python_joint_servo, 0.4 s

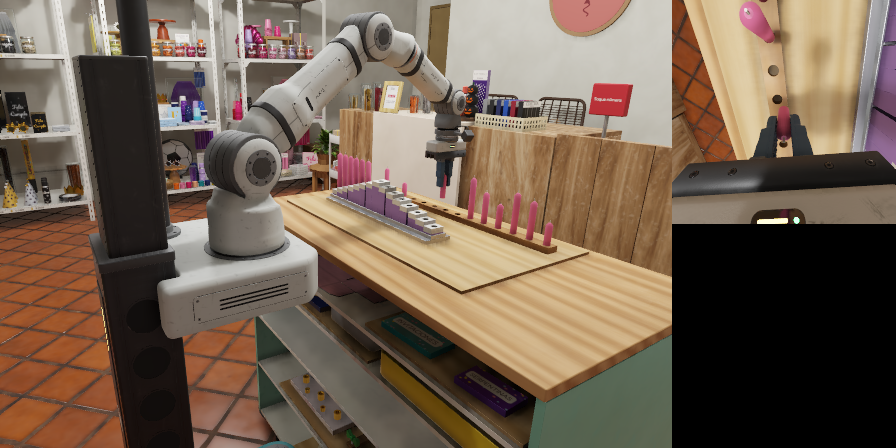R joints -12 49 70 0 60 -76, 715 141 107, 0 0 -100, -100 3 0, 15. Torso joints 536. Base. Camera -245 -820 409, 50 81 -31, 85 -52 1
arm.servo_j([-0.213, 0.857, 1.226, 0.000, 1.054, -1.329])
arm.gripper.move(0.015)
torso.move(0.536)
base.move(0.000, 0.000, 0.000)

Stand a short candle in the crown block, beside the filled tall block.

arm.servo_j([-0.290, 0.659, 1.404, 0.003, 1.077, -1.180])
arm.gripper.move(0.009)
